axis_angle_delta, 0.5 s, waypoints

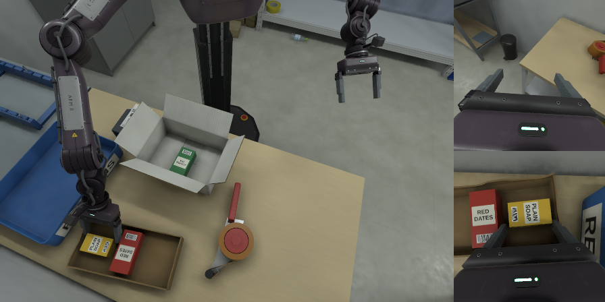R 638 -533 38, 47 -25 -85, -47 -88 0, 96. L 465 356 229, 82 -8 -57, -9 -100 1, 110. Base. Camera 868 -198 834, -46 13 -88, 26 97 1

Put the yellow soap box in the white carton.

right position: 2.1 -1.1 0.0; rotation: -0.35 -0.92 0.15 0.1
left position: 0.0 0.0 0.0
base: 0.0 0.0 0.0
